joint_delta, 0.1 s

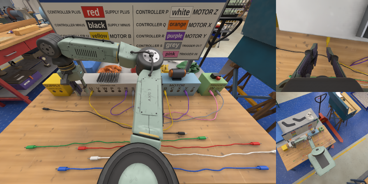R joints 13 110 -79 99 110 -97 81, 605 316 104, 2 0 -100, 13 -99 0, 28. Torso joints 587. Base. Head 0 46. Camera 236 0 477, 69 0 -72, 0 -100 0

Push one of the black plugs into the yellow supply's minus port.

R459503501483502495436500 B500500500 E501500
